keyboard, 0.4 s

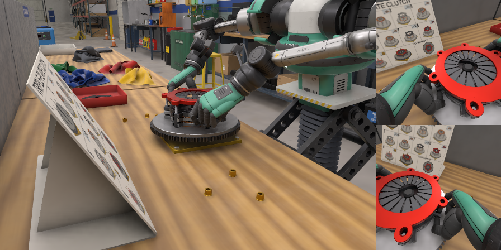R -12 277 967, 18 90 -40, -93 2 -37, 11, tips 16 28 108, 18 63 110, 7 45 62, -10 43 56, -22 42 51. L 49 278 818, -14 89 43, 93 -2 36, 11, tips 17 -29 107, 17 -65 109, 6 -45 63, -10 -43 56, -22 -42 51. Base. Camera 342, 0 32 95, 100 1 0

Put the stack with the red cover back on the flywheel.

R> f6 x11 L> d1 f6 x11
